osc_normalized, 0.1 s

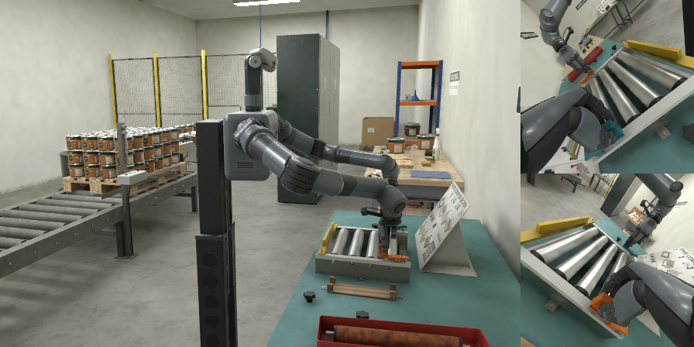R 535 -142 125, 0 1 -100, 8 100 1, 13, tips 17 32 123, 25 61 124, 6 60 124, -14 42 57. L 577 193 129, 4 0 -100, 15 99 1, 13, tips 17 -32 123, 25 -61 125, 6 -61 124, -14 -43 56. Base. Camera 354 -1619 666, -17 97 -19, 99 17 -1

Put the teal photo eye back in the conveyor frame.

[0.005, -0.001, -0.016, 0.000, -0.001, -0.013, 1.00, 0.000, 0.000, 0.000, 0.000, 0.000, 0.000, 0.000, 0.000, 0.000, 0.000, 0.000, 0.000, 0.004, 0.003, 0.030, -0.004, 0.028, 0.000, 1.00, 0.003, 0.012, 0.006, 0.000, 0.000, 0.000, 0.000, 0.000, 0.000, 0.000, 0.000, 0.000, 0.000, 0.000, 0.000]
